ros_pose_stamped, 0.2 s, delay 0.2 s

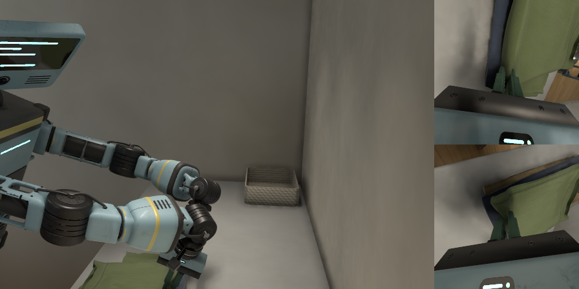R 558 -62 65, -36 21 -91, -93 -3 36, 8. L 552 117 66, -35 -22 -91, -93 -2 36, 9. Base. Camera 746 -1281 682, -6 98 -20, 100 7 3
right_pose: {position: {x: 0.5580, y: -0.0616, z: 0.0654}, orientation: {x: 0.688, y: -0.693, z: -0.205, w: 0.056}}
right_gripper: {position: 0.0079}
left_pose: {position: {x: 0.5524, y: 0.1174, z: 0.0658}, orientation: {x: 0.711, y: -0.671, z: -0.051, w: 0.204}}
left_gripper: {position: 0.0086}
base: {forward: 0.0000, left: 0.0000, turn_left: 0.000}

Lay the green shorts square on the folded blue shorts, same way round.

right_pose: {position: {x: 0.5600, y: -0.0608, z: 0.0554}, orientation: {x: 0.688, y: -0.694, z: -0.205, w: 0.062}}
right_gripper: {position: 0.0041}
left_pose: {position: {x: 0.5535, y: 0.1177, z: 0.0558}, orientation: {x: 0.711, y: -0.670, z: -0.056, w: 0.205}}
left_gripper: {position: 0.0044}
base: {forward: 0.0000, left: 0.0001, turn_left: 0.000}
